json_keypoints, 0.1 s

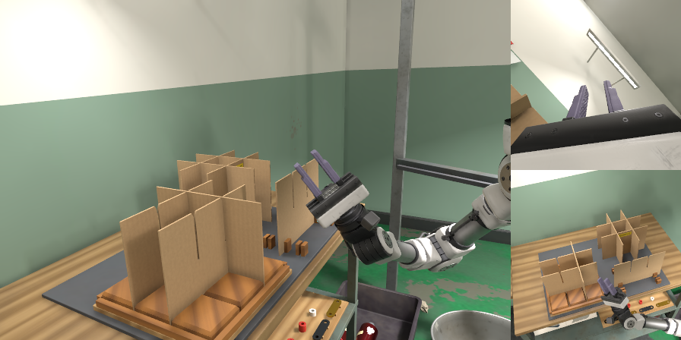R 582 283 275, 44 38 81, -55 -60 58, 30. Base. Camera 204 884 458, 63 -73 -26, -77 -64 -4
{"arm": {"points": [528.7, 236.9, 177.8, 595.4, 297.6, 260.8, 567.8, 267.9, 289.7]}, "base": [0.0, 0.0, 0.000]}

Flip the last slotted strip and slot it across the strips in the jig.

{"arm": {"points": [549.5, 201.3, 190.9, 606.0, 271.5, 274.0, 574.4, 245.5, 302.5]}, "base": [0.2, -0.1, 0.000]}
